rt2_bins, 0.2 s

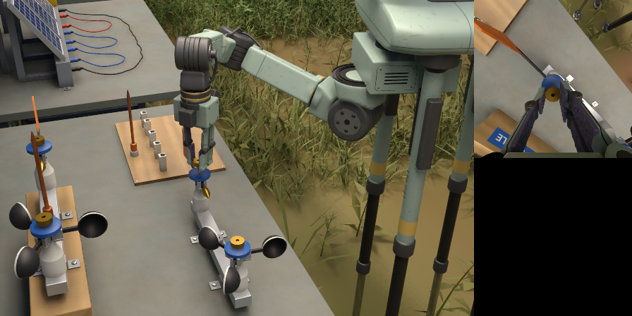R 616 162 172, 0 0 -100, -86 50 0, 24. Base. Camera 587 1330 859, -4 -86 -51, -100 5 -1

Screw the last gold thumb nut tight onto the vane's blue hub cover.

0 128 128 125 128 128 128 216 128 128 128
